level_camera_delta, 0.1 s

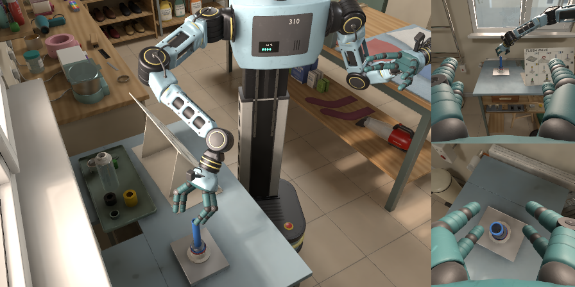R -95 805 649, -40 73 -55, -81 0 58, 57, tips 19 -37 131, 19 36 131, -19 36 131, -19 -36 131. L 491 566 976, -88 7 -46, -46 2 89, 112, tips 19 66 131, 19 -66 131, -19 -66 131, -19 66 131. Base. Camera 1015, -2 65 76, 100 3 0

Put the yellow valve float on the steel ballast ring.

R476487522502523499501t500500500i500501500m500500500r500500500 L500500500500500500500 B500500500
